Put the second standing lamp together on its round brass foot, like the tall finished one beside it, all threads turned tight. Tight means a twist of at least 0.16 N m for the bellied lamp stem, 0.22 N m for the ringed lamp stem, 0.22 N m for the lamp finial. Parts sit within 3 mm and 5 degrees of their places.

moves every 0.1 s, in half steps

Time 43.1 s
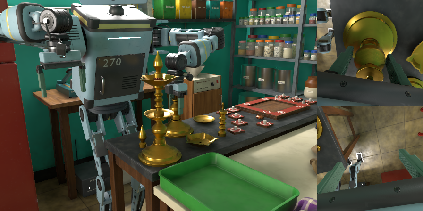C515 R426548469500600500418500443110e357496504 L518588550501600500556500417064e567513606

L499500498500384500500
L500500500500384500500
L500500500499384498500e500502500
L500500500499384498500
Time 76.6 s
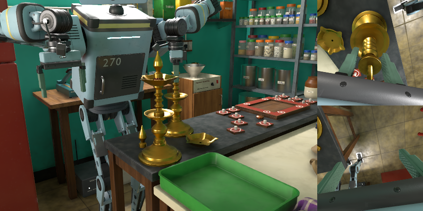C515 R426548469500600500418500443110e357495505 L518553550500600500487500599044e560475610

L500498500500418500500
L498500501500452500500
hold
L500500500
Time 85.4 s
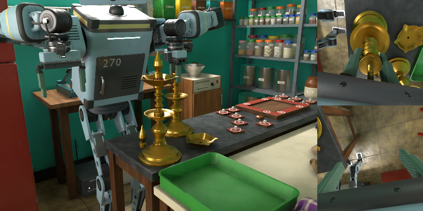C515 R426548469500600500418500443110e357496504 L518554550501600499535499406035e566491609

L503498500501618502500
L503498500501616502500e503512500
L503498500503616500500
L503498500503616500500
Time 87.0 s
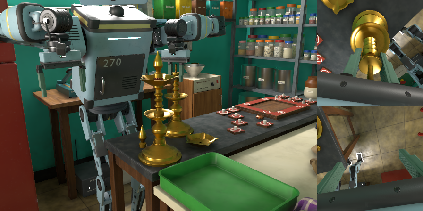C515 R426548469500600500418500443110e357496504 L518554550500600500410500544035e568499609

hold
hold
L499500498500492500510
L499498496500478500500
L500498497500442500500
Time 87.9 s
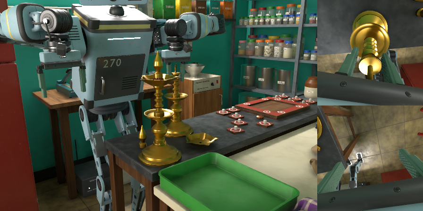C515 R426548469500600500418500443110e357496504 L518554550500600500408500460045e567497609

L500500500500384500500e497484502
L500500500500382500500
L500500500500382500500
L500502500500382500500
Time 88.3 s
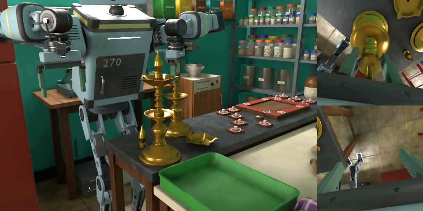C515 R426548469500600500418500443110e357496504 L518554550499600500473500404045e567494609

L500500500500384500500e497482502
L501498502502384499500
L500498500502382499500
L500500500500384500500e497484502
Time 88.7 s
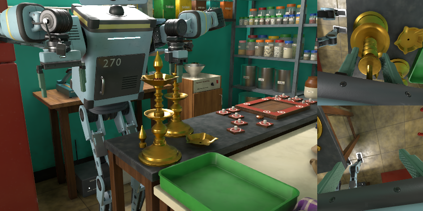C515 R426548469500600500418500443110e357496504 L518553550500600500557501418045e566490609

L500502500499384498500
L500500500499384498500
L500500500500382500500e493480500
L500500500500382500500
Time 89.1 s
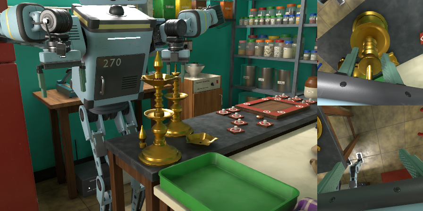C515 R426548469500600500418500443110e357496504 L518554550500600500600500492045e565487609

L500500500502384499500
L500500500502384499500e494478502
L500498500500384500500
L500500503500382500500
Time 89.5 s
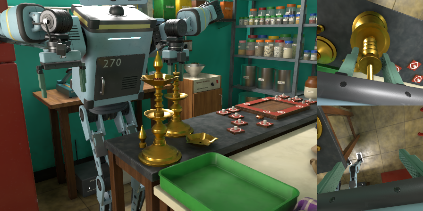C515 R426548469500600500418500443110e357496504 L518554550500600500570500572045e563482610

L500500500500382500500e488474501
L500500500502384499500
L500500500502386499500
L500502500502400499500
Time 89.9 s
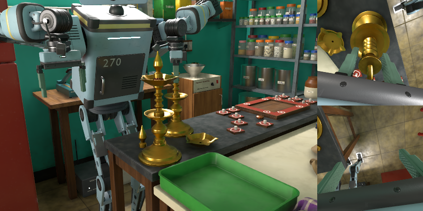C515 R426548469500600500418500443110e357496504 L518554550499600500489500599045e561477610

L500500500500420500500
L500498500500454500500
L501500502500484500500
hold
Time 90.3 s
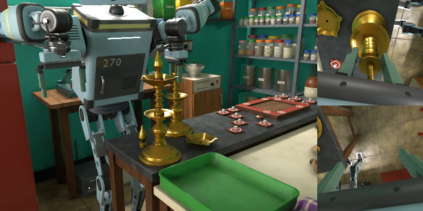C515 R426548469500600500418500443110e357496504 L518554550499600500452500588045e560475610

L500500500500500500500
hold
L500500500500502500460
L500500500500508500460
L500500500500520500462e498496501
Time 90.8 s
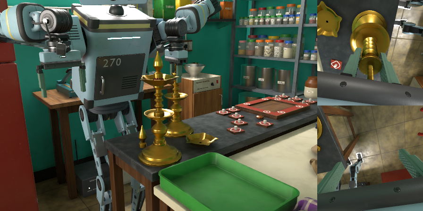C515 R426548469500600500418500443110e357496504 L518554550499600500454500589035e560475610

L500500500500556500500
L500500500500594500500
L500500500498612501500
L500500500498616501500
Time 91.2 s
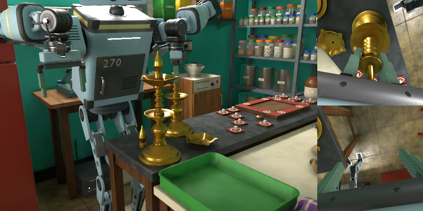C515 R426548469500600500418500443110e357496504 L518554550500600500514500599035e562479610

L500500500498616501500e510520500
L500500500498616501500
L498500501500618503500
L498500501500616503500
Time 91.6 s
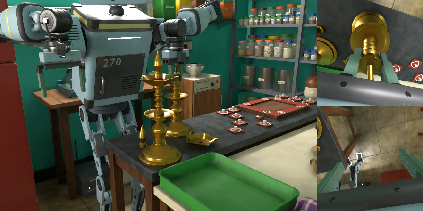C515 R426548469500600500418500443110e357496504 L518554550500600500585499552035e564484609

L498500501500616503500e508520501
L498500501500616503500
L498500501500616503500
L501498502501616504500e507516503
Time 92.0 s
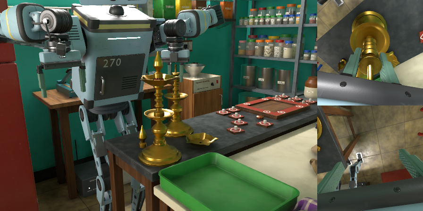C515 R426548469500600500418500443110e357496504 L518554549501600500595499468035e565488609

L501498502501616504500
L501498502502618503500
L501498502501616502500e503518498
L501498502501616502500
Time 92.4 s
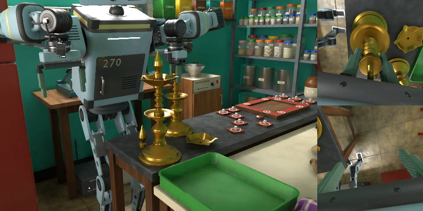C515 R426548469500600500418500443110e357496504 L518554550501600499536499407035e566491609

L501498502501616502500e502512499
L501498502503616500500
L503498500503616500500
L503498500503616500500
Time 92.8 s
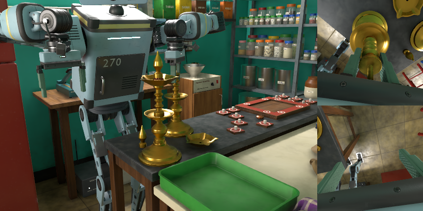C515 R426548469500600500418500443110e357496504 L518554550500600499451499413035e567495609

L502498499503616500500e500508497
L502498499502614499500
L502498499500600500500
L502498499500584500500
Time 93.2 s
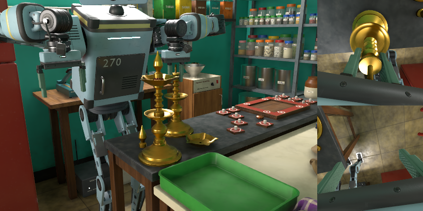C515 R426548469500600500418500443110e357496504 L518554550499600500403499477035e568498609

L500498497500566500500
L500498497500550500500e499498498
L500498497500536500500
L500498497500526500500
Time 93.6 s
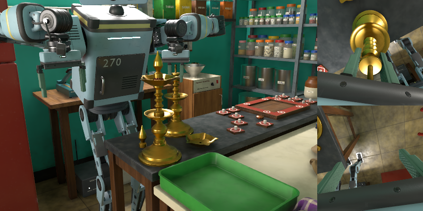C515 R426548469500600500418500443110e357496504 L518554550500600500401500517035e568499609

hold
hold
L500498497500500500500
hold
L500498497500502500500
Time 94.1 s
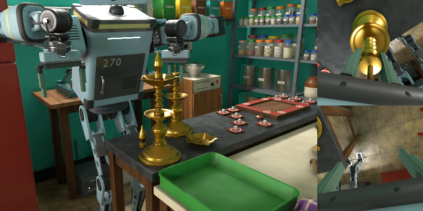C515 R426548469500600500418500443110e357496504 L518554550500600500403500523035e568499609

L500498497500514500500
L500498497500528500500
L500498497500534500500
L500498497500536500500
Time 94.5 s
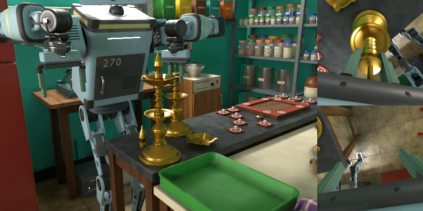C515 R426548469500600500418500443110e357496504 L518554550500600500409500541035e568499609

L499498498500538500500
L500498500500536500500
L500498500500524500500
hold
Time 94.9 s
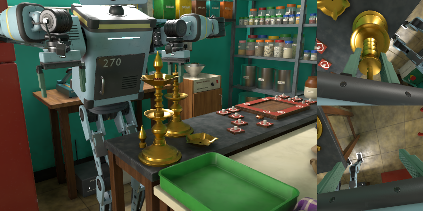C515 R426548469500600500418500443110e357496504 L518554550500600500418500557035e568500608

hold
L500498500498502501521
hold
hold
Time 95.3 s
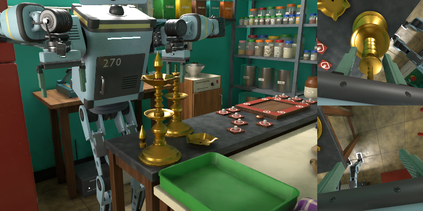C515 R426548469500600500418500443110e357496504 L518554550500600500418500558056e568500609

hold
L500496500
L500466500e496474501
L502432499502496499500
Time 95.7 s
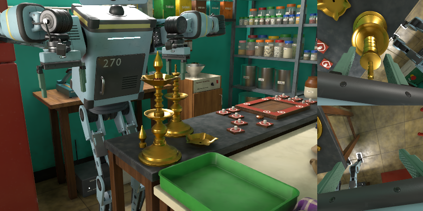C515 R426548469500600500418500443110e357496504 L518549550500600500418500558056e568498609

L505410496499470496500
L510410493497440492500
L523430484497428490500
L537460476497424490500e484462494
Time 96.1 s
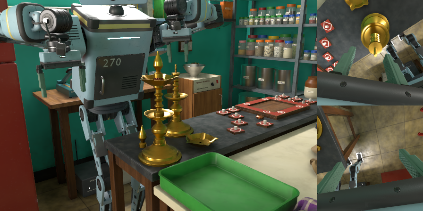C515 R426548469500600500418500443110e357496504 L522532547506600499402506518056e565487609

L549496472499416488500e488478494
L555524473502408486500e488496484
L552540477505406487500e489504481
L549548482505404487500
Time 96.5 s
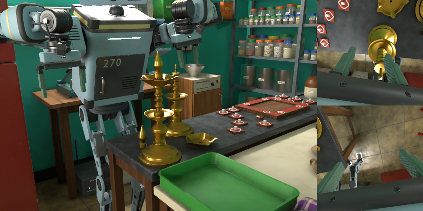C515 R426548469500600500418500443110e357496504 L533537542513599509414516451056e562485605

L544546486506404488500
L537550490510404490500
L535548490511404492500
L532548489513404493500e487526472
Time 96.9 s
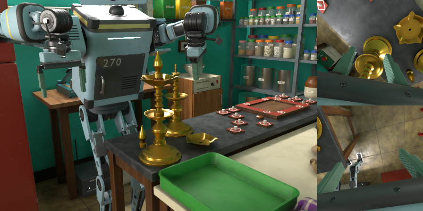C515 R426548469500600500418500443110e357496504 L541548539507597525470526408056e559490600

L527548490512404496500e491528477
L525548490512404499500e496538481
L523550488514404502500e497542485
L523552488512404503500
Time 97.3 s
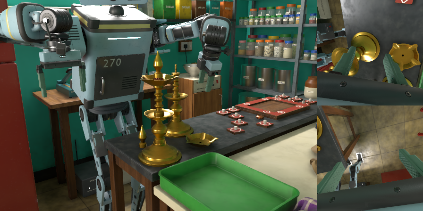C515 R426548469500600500418500443110e357496504 L547559537485593533538536415056e558498595

L521554485512404506500
L522554482509404509500
L522556479507404510500
L522558479505404511500
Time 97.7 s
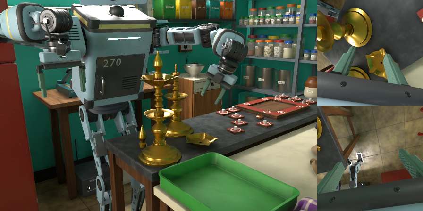C515 R426548469500600500418500443110e357496504 L552571532458589518582546464056e560508597

L521562475504404512500
L520566473502404513500
L516572471499408513500e531536549
L512572469495414511500e527530547
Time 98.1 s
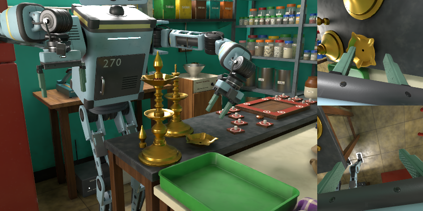C515 R426548469500600500418500443110e357496504 L556586526448584484580554525056e567518606

L502562472496432508500e520526538
L495546479496452505500
L493526487498474504500
L498504494
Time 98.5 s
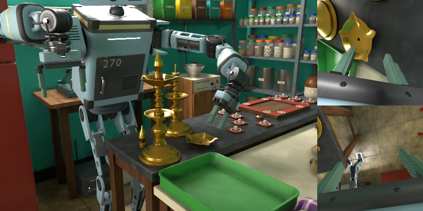C515 R426548469500600500418500443110e357496504 L556594522452582467567558547056e570522611

hold
hold
L493518490499502498464
L487536482
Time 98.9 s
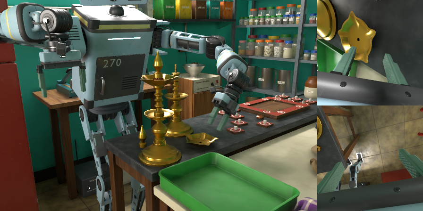C515 R426548469500600500418500443110e357496504 L554597521452582468567558546048e569523610

L482544478
L482538481
L482532486
L486524491
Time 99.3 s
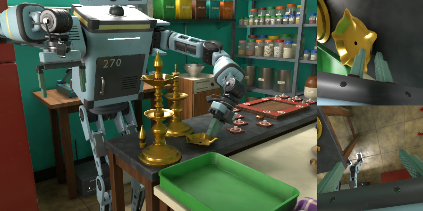C515 R426548469500600500418500443110e357496504 L551605518452582468568558546020e565529605

L494514495
hold
L500500500
hold
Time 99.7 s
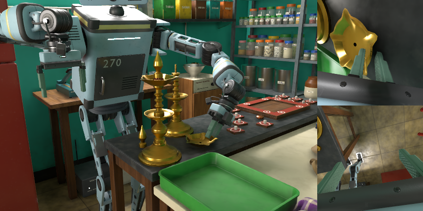C515 R426548469500600500418500443110e357496504 L550606517452582468568558546020e564530604

L501500502502500499480
hold
hold
hold
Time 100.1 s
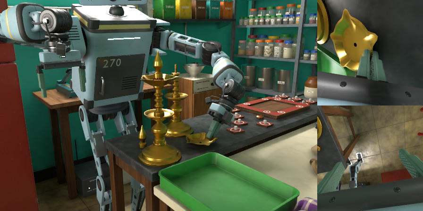C515 R426548469500600500418500443110e357496504 L550606517453582468568557546004e564530604

L500496500500502500500
L501464502500506500500
L500426503500514500500
L497396502500524500500
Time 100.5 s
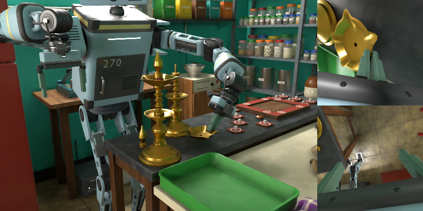C515 R426548469500600500418500443110e357496504 L550596518451582472572557541004e565526605

L493388507500534500500
L491384509498540501500
L489384513500542503500
L486386515501546502500e481446474
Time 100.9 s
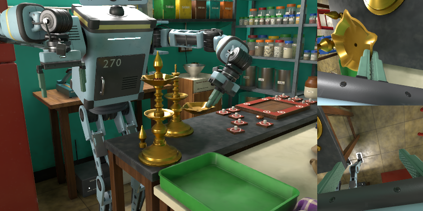C515 R426548469500600500418500443110e357496504 L548571520445583488581556518004e565514602

L486386518501548502500e475446469
L481388521500550503500e473448470
L479390525500550503500
L474392529501548502500
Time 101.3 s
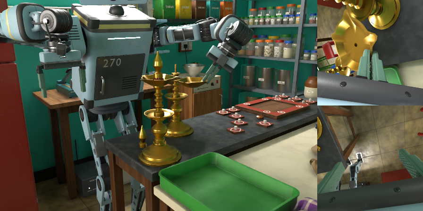C515 R426548469500600500418500443110e357496504 L544547525444583509582556487004e559503596

L467394533501548502500
L459400542501546502500
L449412549501542502500
L444436555501538502500
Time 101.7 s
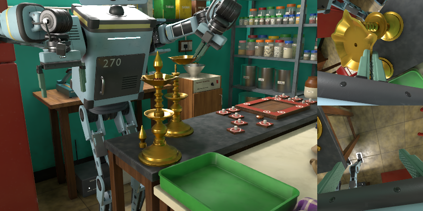C515 R426548469500600500418500443110e357496504 L535527535451583527573556461004e557492596

L444464555501530502500
L457496543502520503500e514490519
L474518526502514503500
L488520511
